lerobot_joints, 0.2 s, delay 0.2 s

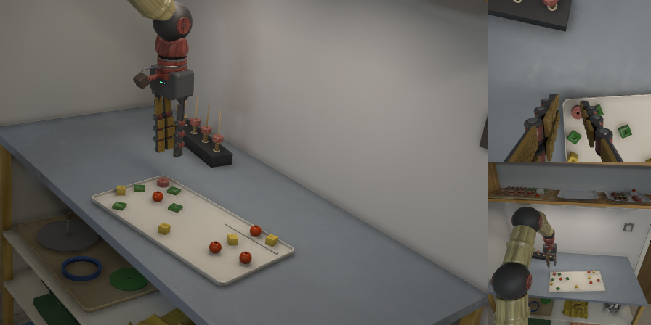R joints -14 24 25 81 -2 46 -5, 664 151 88, 7 -1 -100, 35 -94 3, 32. Torso joints 29. Base. Camera 134 -1196 691, 43 81 -40, 90 -42 12
{"j1.pos": -13.9, "j2.pos": 23.7, "j3.pos": 24.9, "j4.pos": 81.2, "j5.pos": -2.0, "j6.pos": 46.1, "j7.pos": -5.4, "grip.pos": 24, "t1.pos": 28.7, "forward.pos": 0.0, "left.pos": 0.0, "turn_left.pos": 0.0}

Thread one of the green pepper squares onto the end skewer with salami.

{"j1.pos": -5.5, "j2.pos": 20.8, "j3.pos": 26.8, "j4.pos": 85.8, "j5.pos": -0.4, "j6.pos": 45.1, "j7.pos": -28.3, "grip.pos": 24, "t1.pos": 28.7, "forward.pos": -0.1, "left.pos": 0.0, "turn_left.pos": 0.0}
